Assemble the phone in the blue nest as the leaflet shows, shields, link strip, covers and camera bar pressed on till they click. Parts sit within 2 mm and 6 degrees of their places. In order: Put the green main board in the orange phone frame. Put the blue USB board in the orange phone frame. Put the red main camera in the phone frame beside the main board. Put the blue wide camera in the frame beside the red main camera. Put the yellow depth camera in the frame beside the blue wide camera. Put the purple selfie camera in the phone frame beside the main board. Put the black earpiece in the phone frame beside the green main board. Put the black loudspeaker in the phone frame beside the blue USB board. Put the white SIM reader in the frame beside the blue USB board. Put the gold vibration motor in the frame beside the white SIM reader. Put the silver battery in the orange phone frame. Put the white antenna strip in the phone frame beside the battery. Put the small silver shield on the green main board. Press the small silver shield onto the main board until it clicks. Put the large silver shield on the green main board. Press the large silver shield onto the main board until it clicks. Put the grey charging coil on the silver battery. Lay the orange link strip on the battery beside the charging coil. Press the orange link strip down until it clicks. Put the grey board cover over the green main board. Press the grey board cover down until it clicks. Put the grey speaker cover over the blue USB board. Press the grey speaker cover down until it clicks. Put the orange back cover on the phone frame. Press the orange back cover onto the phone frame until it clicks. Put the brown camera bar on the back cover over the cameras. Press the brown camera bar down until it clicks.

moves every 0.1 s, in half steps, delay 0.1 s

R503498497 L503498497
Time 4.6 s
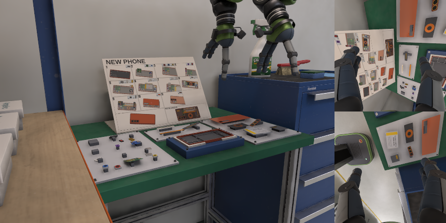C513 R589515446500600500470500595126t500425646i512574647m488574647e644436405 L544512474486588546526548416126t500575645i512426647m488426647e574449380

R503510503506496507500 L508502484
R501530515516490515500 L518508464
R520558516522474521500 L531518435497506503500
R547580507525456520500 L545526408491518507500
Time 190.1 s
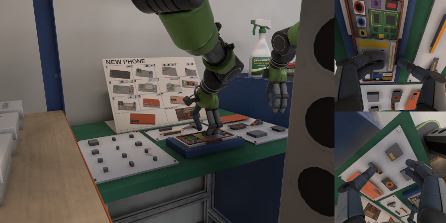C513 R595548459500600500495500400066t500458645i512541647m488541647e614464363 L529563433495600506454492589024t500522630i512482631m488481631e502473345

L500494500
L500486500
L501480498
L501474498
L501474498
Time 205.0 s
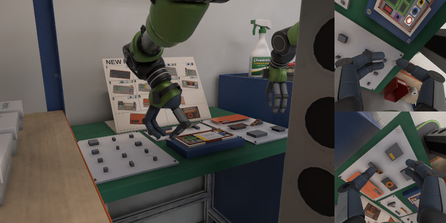C513 R594548459500600500495500400066t500458645i512541647m488541647e614464363 L499556401502600502579499439022t500520629i512481630m488481631e512472336

L469506458509562510500
L459518449502556507500
L452530441493546506500
L454542446485530501500
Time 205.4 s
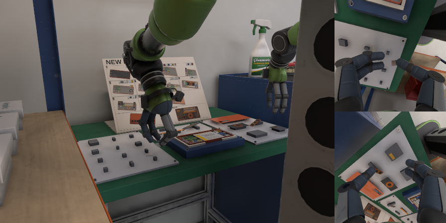C513 R595548459500600500495500400066t500458645i512541647m488541647e614464363 L493558394500600506554505416022t500520629i512481630m488481631e514471331

L464546459482516497500
L479538475497506501500
L490526486517502511500
L500518489535500520500
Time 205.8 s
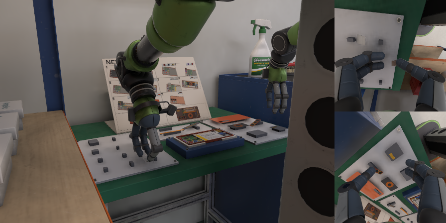C513 R594548459500600500495500400066t500458645i512541647m488541647e614464363 L488565388500600501546501411022t500520629i512481630m488481631e515471335

L503512493540500524500
L504510495532500518500t500500501
L501508496
L500508500
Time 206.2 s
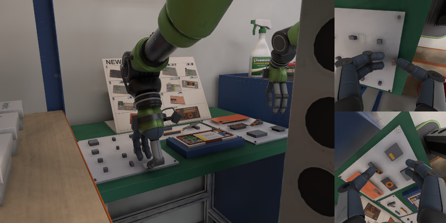C513 R595548459500600500495500400066t500458645i512541647m488541647e614464363 L488567387489597520544523413022t500520630i512481630m488481631e520468325

L499508502
L499508502
L500508500
L501508498t500500499
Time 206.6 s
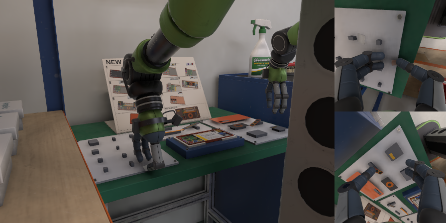C513 R594548459500600500495500400066t500458645i512541647m488541647e614464363 L487568387488597521544524414022t500520630i512481630m488481631e521468324

L500508500
L500506500
L499506502
hold
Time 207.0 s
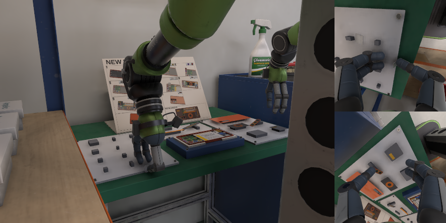C513 R595548459500600500495500400066t500458645i512541647m488541647e614464363 L488569387488597521544524414022t500520629i512481630m488481631e520468324

L499502502
L500498500
L500492500
L500488500
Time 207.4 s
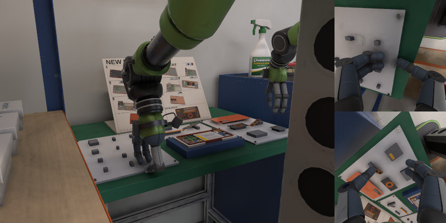C513 R595548459500600500495500400066t500458645i512541647m488541647e614464363 L488569387488597521544524414023t500521629i512481630m488481631e520468324

L500482500t500499501
L500474500
L500466500
L500462500
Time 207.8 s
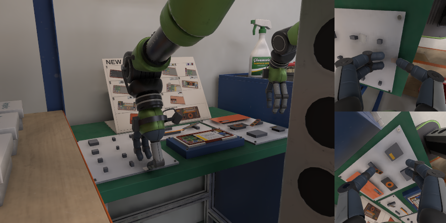C513 R594548459500600500495500400066t500458645i512541647m488541647e614464363 L488566387488597521544524414022t500520630i512481630m488481631e521467323

L501464498t500500499
L501474498
L500484500
hold
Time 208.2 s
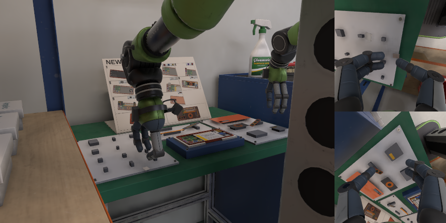C513 R595548459500600500495500400066t500458645i512541647m488541647e614464363 L488561387488597521544524414022t500520629i512481630m488481631e522466321

L499496502
L500498500
hold
hold
L501498498499512502500
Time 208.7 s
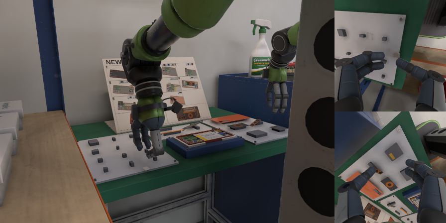C513 R594548459500600500495500400066t500458645i512541647m488541647e614464363 L487560387488597521544524414022t500520629i512481630m488481631e522466321

L501498496496528505500i500501500m500501500
L504498495492550510500
L504498495489568513500
L503498497487582517500
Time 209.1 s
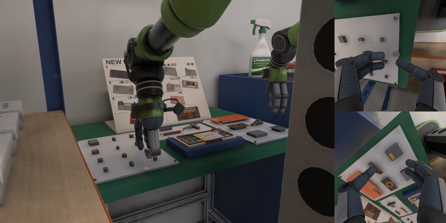C513 R595548459500600500495500400066t500458645i512541647m488541647e614464363 L488560387489597521527523407021t500520629i512481630m488482631e521466320

L501498498487590518500
L501498498485596518500
L501498498485598518500
L501498498485598518500
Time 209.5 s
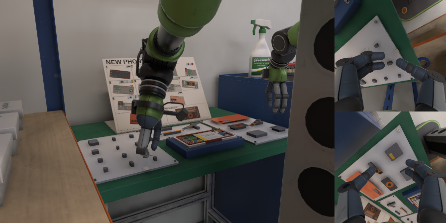C513 R594548459500600500495500400066t500458645i512541647m488541647e614464363 L488560386490598519476516404021t500520629i512482630m488482630e514466316

L501498498487598517500
L503498499487598517500
L503500497487598517500
L503500497485598516500
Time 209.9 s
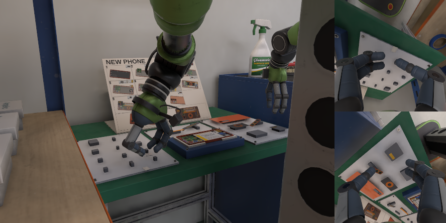C513 R594548459500600500495500400066t500458645i512541647m488541647e614464363 L488559386491598517427505432021t500520629i512482630m488482630e506465313

L501500498486598514500
L501498498487598512500
L501498498489598513500
L501498498489598513500
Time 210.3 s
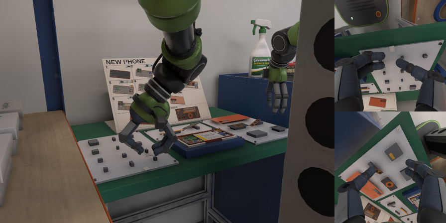C513 R594548459500600500495500400066t500458645i512541647m488541647e614464363 L488559386492599514402494481021t500520629i512482630m488482630e499462309

L501500498489598513500
L501500496489598511500
L503500497489598511500
L503500497490590509500
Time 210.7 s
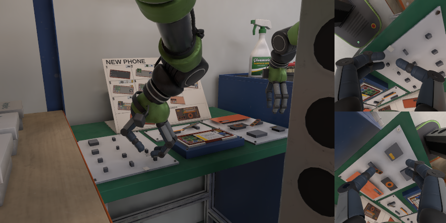C513 R594548459500600500495500400066t500458645i512541647m488541647e614464363 L489560385492599511408489537021t500520629i512482630m488482630e496459303

L503500497493580508500
L501500496496562505500
L502500494497546503500
L503504497499526502500
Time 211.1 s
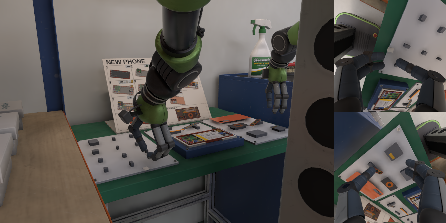C513 R594548459500600500495500400066t500458645i512541647m488541647e614464363 L489560384493599510433488573021t500520629i512482630m488482630e506456297

L502510501
L499512502
R499500502
L499506502500500500500
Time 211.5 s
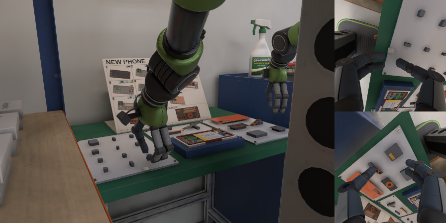C513 R595548459500600500495500400066t500458645i512541647m488541647e614464363 L489561384493599510439488578021t500520629i512482630m488482630e513455297

hold
hold
hold
hold
hold
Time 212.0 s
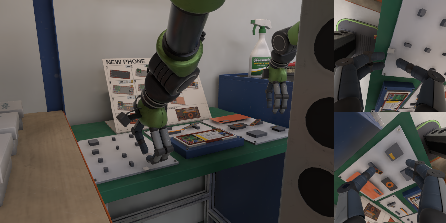C513 R595548459500600500495500400066t500458645i512541647m488541647e614464363 L489562384493599510439488578021t500520629i512482630m488482630e513456298

hold
L499500502
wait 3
L499516502
L499532504
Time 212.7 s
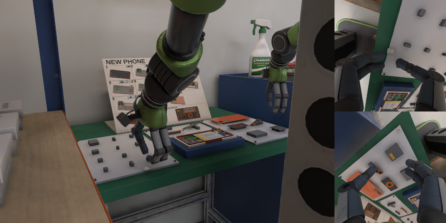C513 R595548459500600500495500400066t500458645i512541647m488541647e614464363 L489562384493599510439488578021t500520629i512482630m488482630e513456298

L499540504
L499536504
L499526504
L497516501
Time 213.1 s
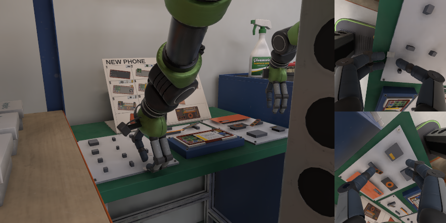C513 R595548459500600500495500400066t500458645i512541647m488541647e614464363 L489568385493599510439488578021t500520629i512482630m488482630e514458301

L499510502
hold
hold
hold
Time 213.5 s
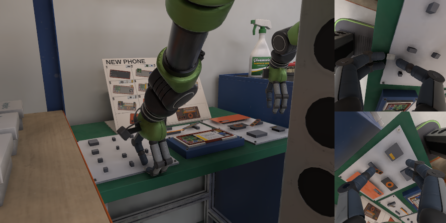C513 R595548459500600500495500400066t500458645i512541647m488541647e614464363 L489569385493599510439488578021t500520629i512482630m488482630e514459303

hold
Lt500496500i500505500m500505500
hold
Lt500496500i500505500m500505500
Lt500496500i500505500m500505500
Lt500496500i500505500m500500499
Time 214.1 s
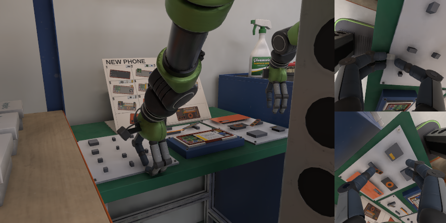C513 R595548459500600500495500400066t500458645i512541647m488541647e614464363 L489570385493599510439488578013t500516629i512486630m488486631e514459303

Lt500496500i500505500m500500499
Lt500496500i500505500m500499499
Lt500499500i500501500m500501500
Lt500498498i500502498m500503499
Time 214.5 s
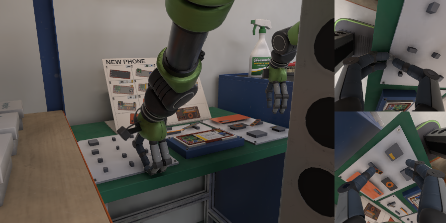C513 R595548459500600500495500400066t500458645i512541647m488541647e614464363 L489569385493599510439488578008t500513630i512490631m488486630e514459303

hold
L499498502t500499499
L499492502
L500486500
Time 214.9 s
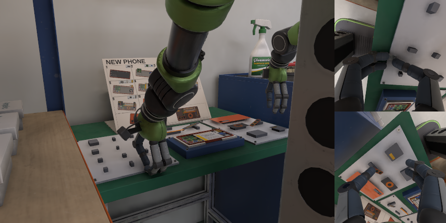C513 R595548459500600500495500400066t500458645i512541647m488541647e614464363 L489569385493599510439488578007t500512629i512490630m488486630e514459303

L500480500
L501474498
L500468500
L501468498
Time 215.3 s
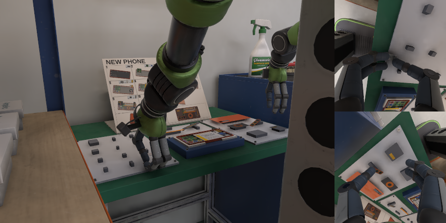C513 R595548459500600500495500400066t500458645i512541647m488541647e614464363 L489567385493599510439488578006t500512629i512490630m488488630e514458301

L501474498
L500482500
hold
hold
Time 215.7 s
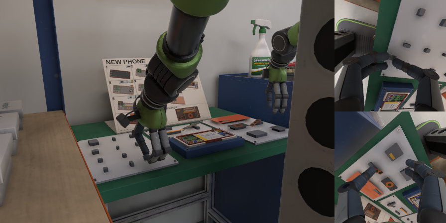C513 R595548459500600500495500400066t500458645i512541647m488541647e614464363 L489562385493599510439488578006t500512629i512490630m488488630e514456299

L500498500
hold
hold
L512486513500498500500
L521474529498492499500
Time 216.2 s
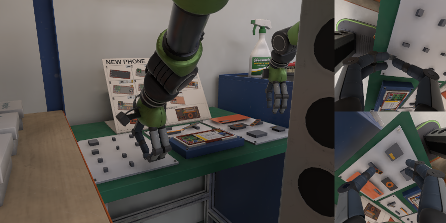C513 R595548459500600500495500400066t500458645i512541647m488541647e614464363 L489561385493599510439488578006t500512629i512490630m488488630e515456298

L533470544499474497500
L538472553500454496500
L542480554500434494500
L542486554498422493500
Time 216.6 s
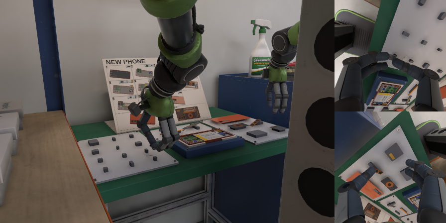C513 R594548459500600500495500400066t500458645i512541647m488541647e614464363 L493557392493599509427489567006t500512629i512490630m488488630e498458302

L539492549498414493500
L537494544496410492500
L534496540496408492500
L532498540496408494500
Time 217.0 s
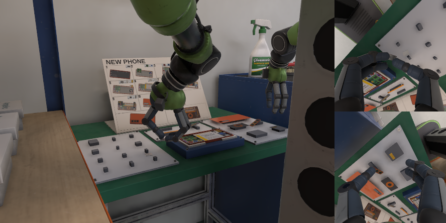C513 R595548460500600500495500400066t500458645i512541647m488541647e614464363 L500556399494600505404493526006t500512629i512490630m488488630e493465316

L530500541495408496500
L529500543495410496500
L532500546495410496500
L537500550497410497500
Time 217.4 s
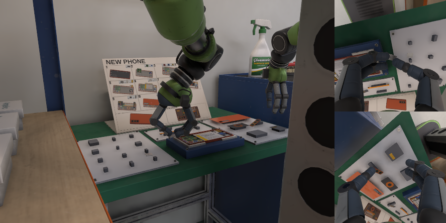C513 R595548460500600500495500400066t500458645i512541647m488541647e614464363 L505556406495600501403496475006t500512629i512490630m488488630e499471331

L543504557499420497500
L548508561503436499500
L545512557500458500500
L537516548496478500500
